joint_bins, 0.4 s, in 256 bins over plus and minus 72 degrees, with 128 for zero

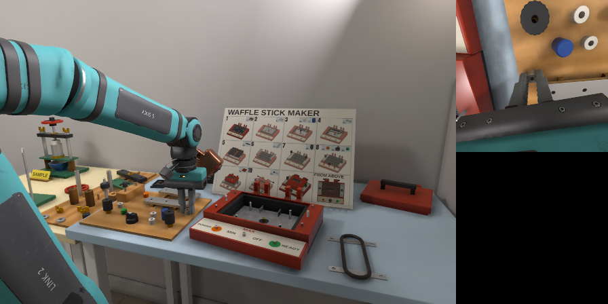R joints 14 -24 135 0 69 -10, 380 -79 16, 0 0 -100, 7 100 0, 15. Camera -349 -310 368, 96 14 -24, 14 -99 -2

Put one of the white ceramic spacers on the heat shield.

132 126 122 128 136 136 0
